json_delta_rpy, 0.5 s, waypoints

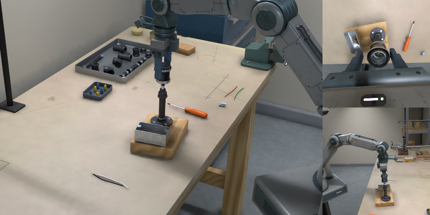R 551 364 228, -1 1 -100, 75 -66 -1, 65. Camera -860 886 920, 82 -30 -48, -33 -94 3

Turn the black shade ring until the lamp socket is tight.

{"arm": {"position": {"x": 3.7, "y": -2.6, "z": -5.1}, "rotation": {"roll": -0.2, "pitch": 0.0, "yaw": -3.5}, "grip": 0.43}}
